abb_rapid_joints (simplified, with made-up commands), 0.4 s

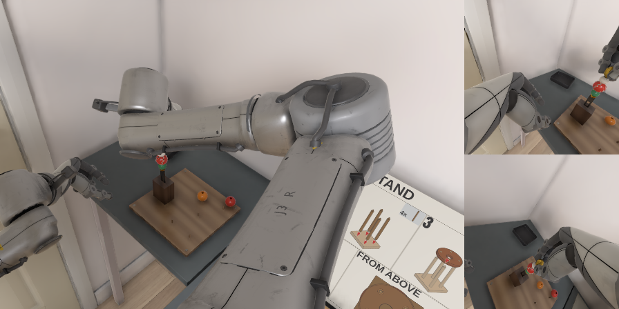R joints 91 31 -99 101 49 -62 97, 674 54 188, 0 -1 -100, 99 17 -1, 7, tips 17 40 134, 26 64 135, 7 63 135, -11 47 60. L joints 4 13 -29 120 -18 -72 93, 585 152 90, 46 -48 -74, -72 -70 0, 15, tips 15 -29 135, 17 -72 135, 7 -47 80, -11 -44 71. Torso joints 782. Base. Camera 128 -263 737, 72 20 -67, 35 -93 10
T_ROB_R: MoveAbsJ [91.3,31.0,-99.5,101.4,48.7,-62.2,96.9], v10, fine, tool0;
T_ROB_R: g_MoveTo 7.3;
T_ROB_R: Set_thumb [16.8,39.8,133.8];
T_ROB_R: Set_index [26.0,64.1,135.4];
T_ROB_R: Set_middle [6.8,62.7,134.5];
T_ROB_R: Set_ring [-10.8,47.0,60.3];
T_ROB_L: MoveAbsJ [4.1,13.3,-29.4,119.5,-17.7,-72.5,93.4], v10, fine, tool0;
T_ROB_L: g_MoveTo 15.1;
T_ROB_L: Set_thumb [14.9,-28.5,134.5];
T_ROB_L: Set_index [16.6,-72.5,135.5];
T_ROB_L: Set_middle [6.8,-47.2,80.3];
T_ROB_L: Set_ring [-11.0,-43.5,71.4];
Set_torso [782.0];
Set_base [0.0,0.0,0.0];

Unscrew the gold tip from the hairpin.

T_ROB_R: MoveAbsJ [95.0,36.1,-106.3,98.6,61.6,-29.0,54.1], v80, fine, tool0;
T_ROB_R: g_MoveTo 0.0;
T_ROB_R: Set_thumb [16.8,51.5,129.6];
T_ROB_R: Set_index [24.5,56.5,133.0];
T_ROB_R: Set_middle [6.6,57.8,132.6];
T_ROB_R: Set_ring [-10.8,47.1,60.3];
T_ROB_L: MoveAbsJ [4.0,13.3,-29.4,119.4,-17.8,-72.2,93.5], v10, fine, tool0;
T_ROB_L: Set_thumb [14.9,-28.6,134.6];
T_ROB_L: Set_index [16.4,-72.9,135.5];
T_ROB_L: Set_middle [6.7,-47.1,81.1];
T_ROB_L: Set_ring [-11.0,-43.5,71.5];
Set_torso [782.9];
